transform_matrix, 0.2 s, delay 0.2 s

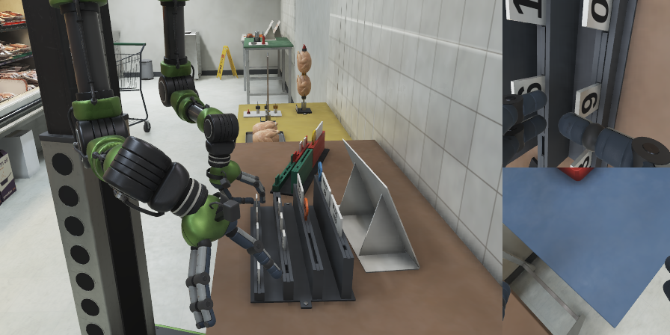R 493 -502 213, 51 -27 -81, -46 -89 0, 126, tips 0 -75 146, 12 74 147, -12 74 147. L 340 38 78, 54 16 -83, -79 -24 -56, 12, tips 0 -12 133, 12 -41 147, -12 -41 146. Base. Camera 666 -1011 622, -27 89 -37, 96 28 -2
right matrix: 0.723 -0.463 0.513 0.493 -0.376 -0.886 -0.271 -0.502 0.580 0.003 -0.815 0.213; gripper: 0.126; thumb: 0.000 -0.075 0.146; index: 0.012 0.074 0.147; middle: -0.012 0.074 0.147
left matrix: 0.285 -0.794 0.537 0.340 -0.958 -0.237 0.159 0.038 0.001 -0.560 -0.829 0.078; gripper: 0.012; thumb: 0.000 -0.012 0.133; index: 0.012 -0.041 0.147; middle: -0.012 -0.041 0.146
base: 0.000 0.000 0.000

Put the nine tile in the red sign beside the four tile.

right matrix: 0.723 -0.463 0.513 0.493 -0.375 -0.886 -0.271 -0.502 0.580 0.004 -0.815 0.213
left matrix: 0.285 -0.794 0.537 0.340 -0.958 -0.237 0.159 0.039 0.001 -0.559 -0.829 0.048
